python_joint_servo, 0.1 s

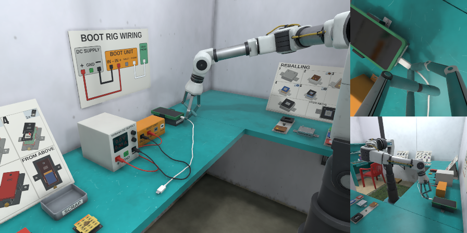R joints 81 46 -95 75 -103 61 28, 682 -275 51, 30 2 -95, -95 -8 -30, 36, tips 0 53 155, 4 9 197, -6 9 197. Torso joints 393. Base. Camera 24 574 487, 60 -71 -38, -76 -65 -1
arm.servo_j([1.415, 0.808, -1.661, 1.301, -1.794, 1.063, 0.481])
arm.gripper.move(0.036)
arm.move_thumb(0.000, 0.053, 0.155)
arm.move_index(0.004, 0.009, 0.197)
arm.move_middle(-0.006, 0.009, 0.197)
torso.move(0.393)
base.move(0.000, 0.000, 0.000)

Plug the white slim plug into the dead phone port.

arm.servo_j([1.418, 0.783, -1.653, 1.257, -1.789, 1.062, 0.485])
arm.gripper.move(0.037)
arm.move_index(-0.012, -0.004, 0.188)
arm.move_middle(0.009, -0.003, 0.190)
